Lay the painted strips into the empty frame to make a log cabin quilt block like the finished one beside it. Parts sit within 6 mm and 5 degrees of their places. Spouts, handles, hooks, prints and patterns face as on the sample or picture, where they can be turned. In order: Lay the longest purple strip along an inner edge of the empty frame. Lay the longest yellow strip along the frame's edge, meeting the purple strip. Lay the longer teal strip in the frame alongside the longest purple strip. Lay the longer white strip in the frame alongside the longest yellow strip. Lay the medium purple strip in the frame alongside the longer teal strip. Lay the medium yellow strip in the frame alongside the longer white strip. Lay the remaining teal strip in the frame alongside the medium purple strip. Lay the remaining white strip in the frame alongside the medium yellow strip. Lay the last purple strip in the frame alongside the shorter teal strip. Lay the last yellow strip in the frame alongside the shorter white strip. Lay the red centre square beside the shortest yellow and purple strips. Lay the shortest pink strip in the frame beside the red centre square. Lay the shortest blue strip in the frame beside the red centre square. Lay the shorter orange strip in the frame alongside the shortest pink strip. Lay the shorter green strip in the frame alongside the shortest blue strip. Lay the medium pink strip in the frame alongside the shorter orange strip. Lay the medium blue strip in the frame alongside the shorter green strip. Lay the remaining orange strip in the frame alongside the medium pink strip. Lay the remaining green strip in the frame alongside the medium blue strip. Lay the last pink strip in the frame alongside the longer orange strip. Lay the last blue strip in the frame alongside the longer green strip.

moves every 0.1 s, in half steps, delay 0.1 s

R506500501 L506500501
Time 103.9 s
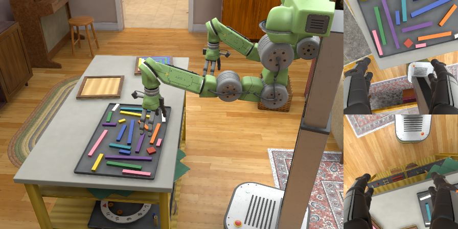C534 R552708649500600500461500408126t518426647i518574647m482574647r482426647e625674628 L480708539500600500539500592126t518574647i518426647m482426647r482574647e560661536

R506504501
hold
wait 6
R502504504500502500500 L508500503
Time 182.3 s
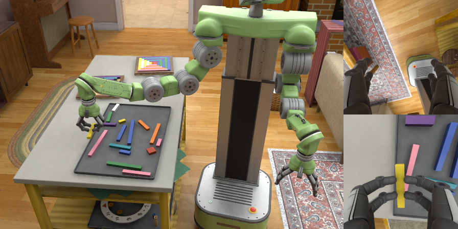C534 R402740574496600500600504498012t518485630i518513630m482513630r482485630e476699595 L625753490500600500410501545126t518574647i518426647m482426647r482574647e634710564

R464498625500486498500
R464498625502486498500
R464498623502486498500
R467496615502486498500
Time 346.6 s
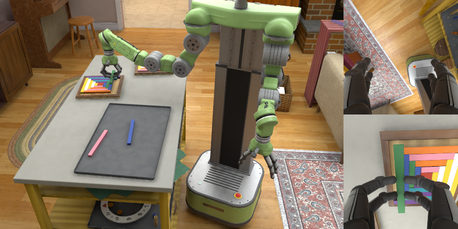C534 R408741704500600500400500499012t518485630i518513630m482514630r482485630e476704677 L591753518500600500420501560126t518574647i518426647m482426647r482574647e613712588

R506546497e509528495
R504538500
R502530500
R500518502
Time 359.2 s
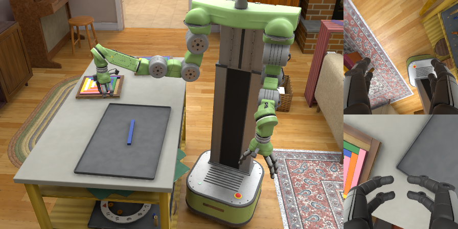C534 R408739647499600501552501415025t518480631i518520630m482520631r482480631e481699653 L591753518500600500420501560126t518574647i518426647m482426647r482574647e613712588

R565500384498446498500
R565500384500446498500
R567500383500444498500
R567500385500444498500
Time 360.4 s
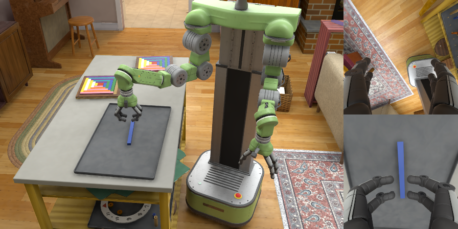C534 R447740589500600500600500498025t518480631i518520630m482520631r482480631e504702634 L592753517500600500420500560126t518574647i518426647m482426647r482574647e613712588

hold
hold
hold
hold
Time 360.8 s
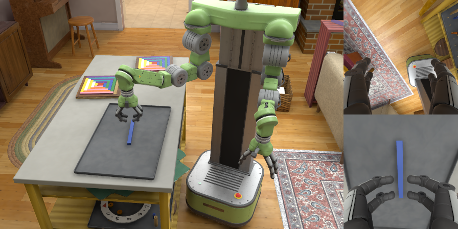C534 R447740589500600500600500499025t518480631i518520630m482520631r482480631e505702634 L591753518500600500420500560126t518574647i518426647m482426647r482574647e613712588

hold
R500498502
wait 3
R501522508
R502546514
R502560516
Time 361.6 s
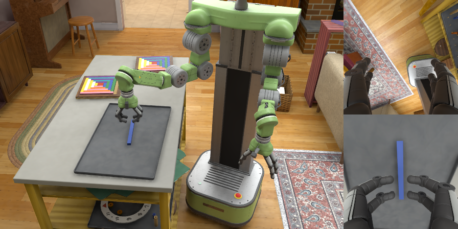C534 R447743590500600500600500499025t518480631i518520630m482520631r482480631e505704634 L592753518500600500420500560126t518574647i518426647m482426647r482574647e613712588

R502558514
R501552510
R501542506
R500530502
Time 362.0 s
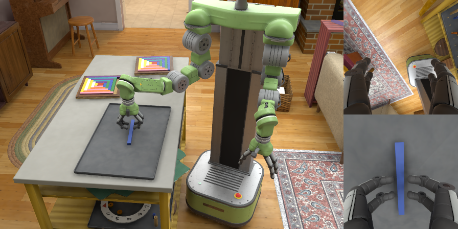C534 R447754592500600500600500499025t518480631i518520630m482520631r482480631e506712636 L591753518500600500420501560126t518574647i518426647m482426647r482574647e613712588

R500518502
R502508502
R502502502
hold
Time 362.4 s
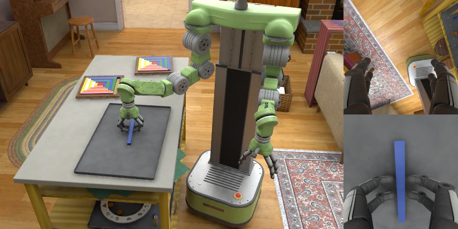C534 R447758593500600500600500499025t518480631i518520630m482520631r482480631e507715637 L591753518500600500420501560126t518574647i518426647m482426647r482574647e613712588

hold
Rt500503500i500497500m500497500r500503500
Rt500506500i500495500m500495500r500505500
Rr500505500
Ri500495500m500495500r500505500
Rt500503500i500495500m500495500r500505500
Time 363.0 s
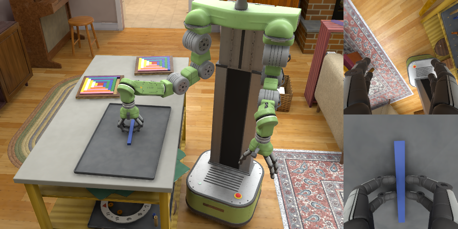C534 R447758592500600500600500499016t518484631i518517630m482517631r482484631e507716637 L591753518500600500420501560126t518574647i518426647m482426647r482574647e613712588

Rt500498500i500499500m500499500r500501500
Rt500500498i500497498m500497498r500504498
Rt500503497i500494496m500494496r500507496
R500496502t500505497i500492495m500492495r500509495
R500482502t500504498
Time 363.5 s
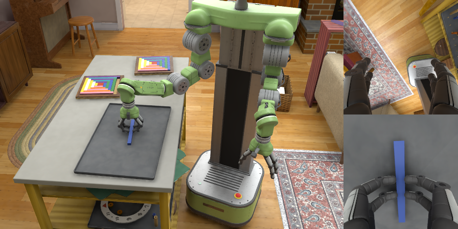C534 R447758593500600500600500499014t518485630i518514630m482515630r482485631e507716637 L592753518500600500420500560126t518574647i518426647m482426647r482574647e613713588

R500468502t500502499i500495498m500495498r500506497
R492450501m500494497r500507496
R479442507t500503498i500494497m500493497r500508496
R456440521
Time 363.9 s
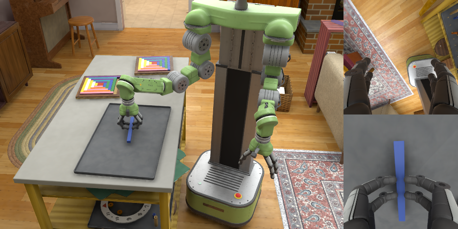C534 R446752593500600500600500499012t518485630i518514630m482514630r482486631e506712636 L591753518500600500420501560126t518574647i518426647m482426647r482574647e613712588

R439446544
R432458574
R438470604
R450482621
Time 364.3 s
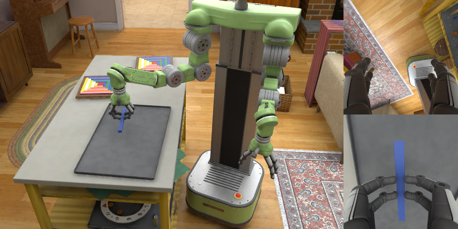C534 R435742601500600500600500499012t518486630i518514630m482514630r482486631e499703637 L591753517500600500420500560126t518574647i518426647m482426647r482574647e613712588

R461492628
R469498629
R473498630
R479500631
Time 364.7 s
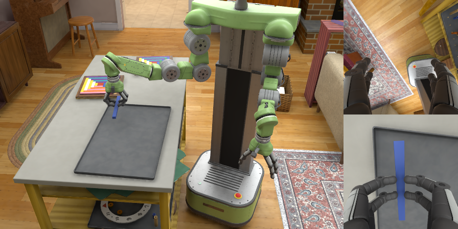C534 R425740627500600499600500499012t518486630i518514630m482514630r482486631e496700646 L591753518500600500420500560126t518574647i518426647m482426647r482574647e613712588

R482500633502498500500
R484498633
R484498633
R483498631
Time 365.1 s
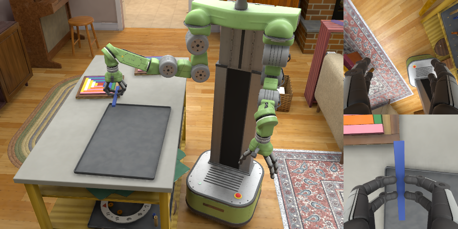C534 R421740654501600499600499500012t518486630i518514630m482514630r482486631e494699655 L591753518500600500420500560126t518574647i518426647m482426647r482574647e613712588

R485498631
R485498633
R483498631
R482498621
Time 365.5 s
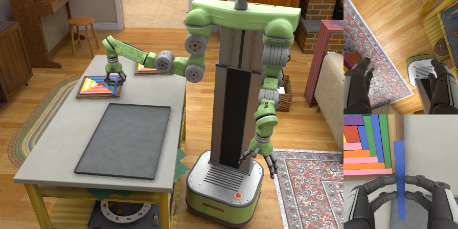C534 R417740682501600499600499500012t518486630i518514630m482514630r482486631e489696665 L591753518500600500420500560126t518574647i518426647m482426647r482574647e613712588

R484496607
R488496582
R490496554
R495498527
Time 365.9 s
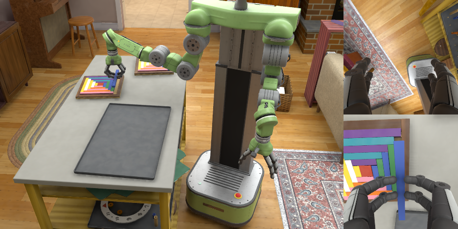C534 R414740704501600499600499500012t518486630i518514630m482514630r482486631e483693676 L591753518500600500420501560126t518574647i518426647m482426647r482574647e613712588

hold
R502498500500498502500
hold
hold
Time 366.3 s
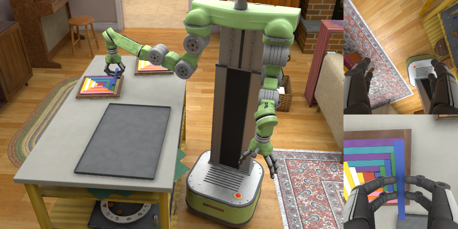C534 R413740708500600500600500501012t518486630i518514630m482514630r482486631e482693678 L591753518500600500420501560126t518574647i518426647m482426647r482574647e613713588

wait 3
R504498500
hold
hold
R502498500
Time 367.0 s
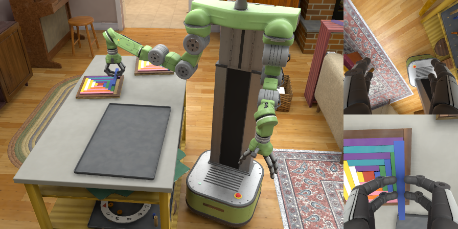C534 R413740707500600500600500501012t518486630i518514630m482514630r482486631e482693677 L591753518500600500420501560126t518574647i518426647m482426647r482574647e613713588

hold
R504508500
R506528497500502500500
R507544495
R506548497
R506542497
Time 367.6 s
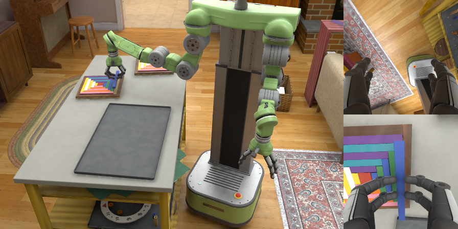C534 R413745707500600500600500500012t518486630i518514630m482514630r482486631e483697677 L591753518500600500420501560126t518574647i518426647m482426647r482574647e613713588

R504532500
R502522502
R498512504
R497504506
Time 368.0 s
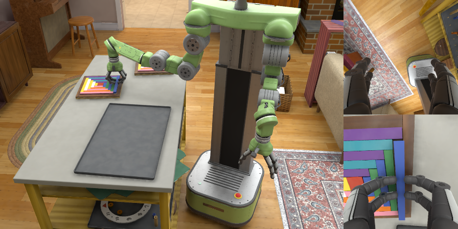C534 R414753706500600500600500500012t518486630i518514630m482514630r482486631e484701676 L591753518500600500420501560126t518574647i518426647m482426647r482574647e613713588

R497498506t500502499m500493496r500508495
R499498506
R500500504
R500502502
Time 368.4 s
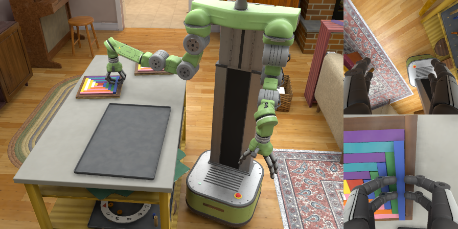C534 R413753708500600500600500500012t518486630i518514630m482514630r482486630e483701677 L591753518500600500420501560126t518574647i518426647m482426647r482574647e613713588

R500504500
hold
Rm500492496
hold
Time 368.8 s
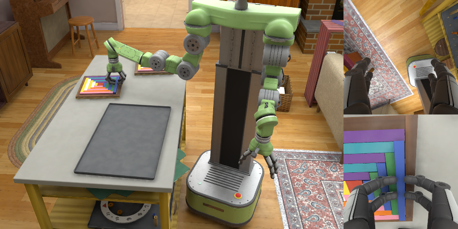C534 R413754708500600500600500500012t518486630i518514630m482514630r482486630e482702677 L591753518500600500420501560126t518574647i518426647m482426647r482574647e613713588

hold
R500502502t500501500i500497499m500496498r500504498
Rt500501500i500499500m500499500r500501500
Rt500499500i500501500m500501500r500499500
R502496500t500498500i500502500m500502500r500498500
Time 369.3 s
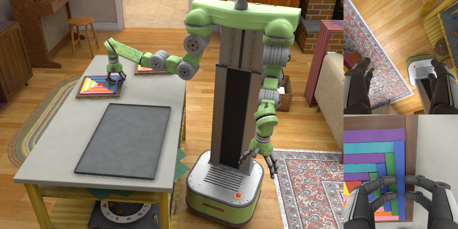C534 R413755708500600500600500500012t518486630i518514630m482515630r482486630e482702677 L591753518500600500420501560126t518574647i518426647m482426647r482574647e613713588

R502484500t500496500i500503500m500503500r500497500
R502472500t500495500i500505500m500504500r500495500
R501458492500498500500m500504500r500495500
R501452478500494500500
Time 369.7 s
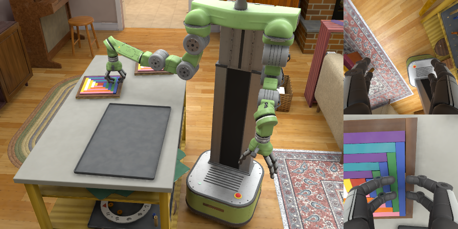C534 R412751707500600500600500500021t518481630i518518630m482518630r482483630e482701677 L591753518500600500420501560126t518574647i518426647m482426647r482574647e613713588

R501450454500490500500t500499500
R500456430500484500500t500499501
R497468404500478500500
R495478388500474500500
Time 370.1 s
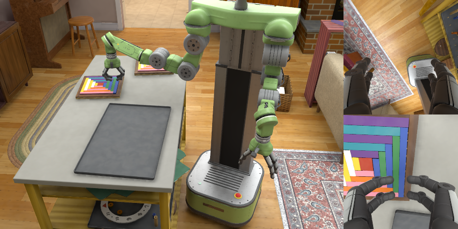C534 R412742696500600501600500509024t518479630i518520630m482520630r482480630e483696673 L591753518500600500420501560126t518574647i518426647m482426647r482574647e613713588

R496488382498474500500
R496494382498474498500
R495498390498474498500
R496498402498476500500
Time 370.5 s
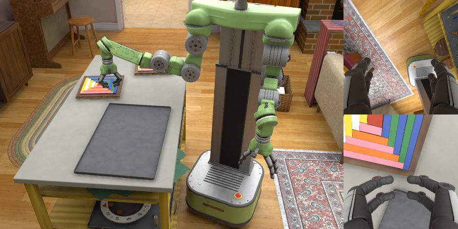C534 R410740671500600501596500528025t518479631i518520630m482520630r482480630e485696663 L591753518500600500420501560126t518574647i518426647m482426647r482574647e613713588

R499498426498484500500
R500498450500490500500
R501498476500494500500
R501498492
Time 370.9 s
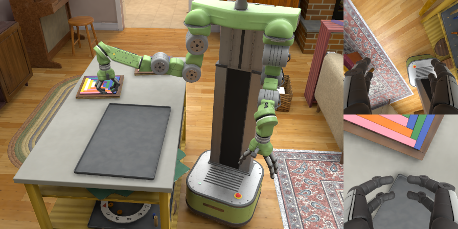C534 R410740657500600501592499539025t518479631i518520630m482520630r482480630e484696656 L591753518500600500420501560126t518574647i518426647m482426647r482574647e613713588

hold
R502498502
hold
hold
Rt500495500i500506500m500506500r500494500
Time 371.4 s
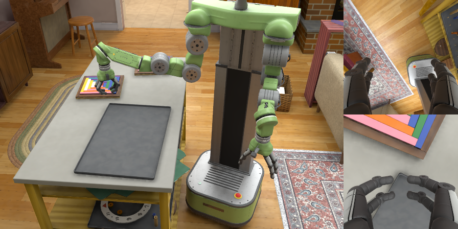C534 R410740657500600500592500539025t518479631i518520630m482520630r482480630e484696656 L591753518500600500420501560126t518574647i518426647m482426647r482574647e613713588

Rt500489500i500512500m500511500r500489500
Rt500486505i500516507m500516507r500484507
Rt500486510i500518514m500518514r500482514
Rt500484515i500514514m500515514r500485514
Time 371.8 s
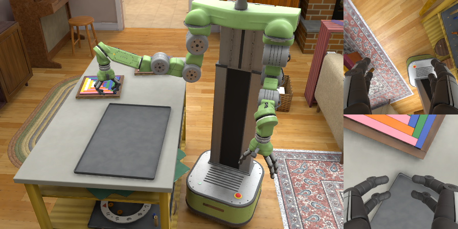C534 R410740657500600500592500539049t518467633i518533634m482532634r482467634e484696656 L591753518500600500420501560126t518574647i518426647m482426647r482574647e613713588

Rt500484510i500518509m500518509r500482509
Rt500483506i500518504m500518504r500482504
Rt500483501i500520501m500519501r500481501
Rt500480500i500519500m500519500r500481500
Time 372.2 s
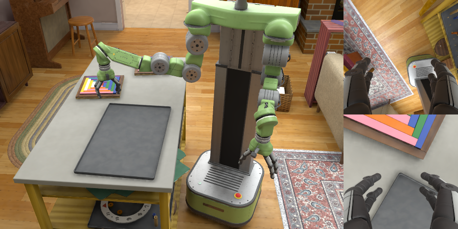C534 R410740657500600500592500539092t518447647i518555646m482555647r482445647e484696656 L591753518500600500420501560126t518574647i518426647m482426647r482574647e613713588

Rt500483500i500516500m500516500r500484500
Rt500489500
Rt500494500
Rt500498500
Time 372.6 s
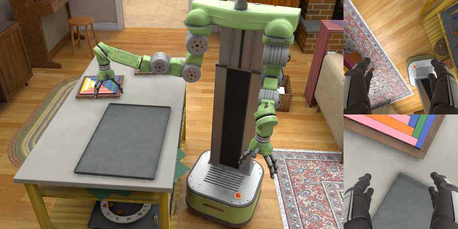C534 R410740657500600500592500539126t518427647i518574646m482574647r482426647e484696656 L591753518500600500420501560126t518574647i518426647m482426647r482574647e613713588

hold
hold
hold
hold
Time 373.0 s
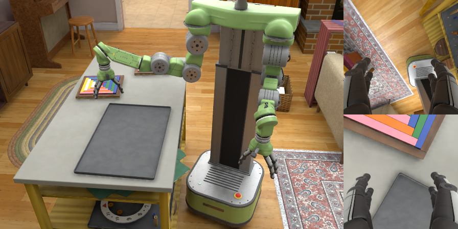C534 R410740657500600500592500539126t518426647i518574646m482574647r482426647e484696656 L591753518500600500420501560126t518574647i518426647m482426647r482574647e613713588

hold
hold
hold
hold
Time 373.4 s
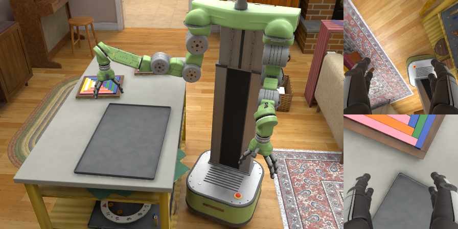C534 R410740657500600500592500539126t518426647i518574646m482574647r482426647e484696656 L591753518500600500420501560126t518574647i518426647m482426647r482574647e613713588

done
